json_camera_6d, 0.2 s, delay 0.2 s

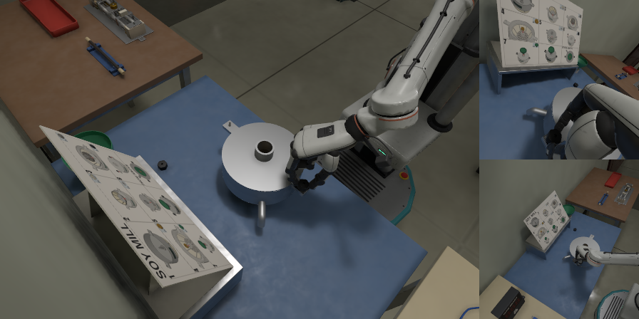R 171 59 846, -7 69 72, -98 -19 8, 12, tips 22 42 176, 22 88 178, 10 64 89, -14 61 79, -31 59 72. Base. Camera 888, 4 -56 -83
{"arm": {"position": [0.171, 0.059, 0.846], "rotation": [-0.191, 0.697, -0.691, -0.979, -0.188, 0.082], "gripper": 0.012, "thumb": [0.022, 0.042, 0.176], "index": [0.022, 0.088, 0.178], "middle": [0.010, 0.064, 0.089], "ring": [-0.014, 0.061, 0.079], "little": [-0.031, 0.059, 0.072]}, "base": [0.000, 0.000, 0.000]}

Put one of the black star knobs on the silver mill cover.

{"arm": {"position": [0.171, 0.058, 0.847], "rotation": [-0.163, 0.702, -0.693, -0.984, -0.164, 0.065], "gripper": 0.015, "thumb": [0.022, 0.040, 0.176], "index": [0.022, 0.090, 0.178], "middle": [0.009, 0.064, 0.089], "ring": [-0.015, 0.061, 0.079], "little": [-0.031, 0.060, 0.072]}, "base": [0.000, 0.000, 0.000]}
